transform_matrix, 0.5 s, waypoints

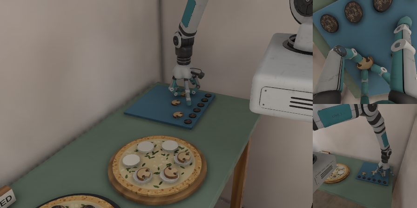R 523 -360 16, 0 0 -100, 97 26 0, 31, tips 0 -24 133, 106 -34 135, 14 19 133, -14 18 133, -108 -35 134. Base. Camera 107 694 574, 41 -78 -47, -89 -44 -5
matrix: -0.259 0.966 0.003 0.523 0.966 0.259 0.001 -0.360 0.000 0.003 -1.000 0.016; gripper: 0.031; thumb: 0.000 -0.024 0.133; index: 0.106 -0.034 0.135; middle: 0.014 0.019 0.133; ring: -0.014 0.018 0.133; little: -0.108 -0.035 0.134
base: 0.000 0.000 0.000

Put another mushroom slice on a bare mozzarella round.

matrix: -0.259 0.966 0.003 0.523 0.966 0.259 0.001 -0.359 0.000 0.003 -1.000 0.022; gripper: 0.028; thumb: 0.000 -0.023 0.132; index: 0.110 -0.036 0.131; middle: 0.013 0.018 0.133; ring: -0.013 0.017 0.133; little: -0.111 -0.036 0.131
